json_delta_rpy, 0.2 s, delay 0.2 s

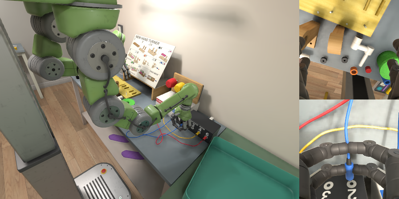R 503 -246 39, -2 0 -100, 9 100 0, 0, tips 18 -6 128, 18 4 128, -18 11 128, -18 -11 128. L 448 303 187, 0 0 -100, 34 -94 0, 126, tips 18 74 147, 18 -74 147, -18 -74 147, -18 74 147. Base. Camera -60 -540 635, 59 58 -56, 74 -67 7

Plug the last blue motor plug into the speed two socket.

{"right": {"position": {"x": 1.0, "y": 0.1, "z": -1.0}}}
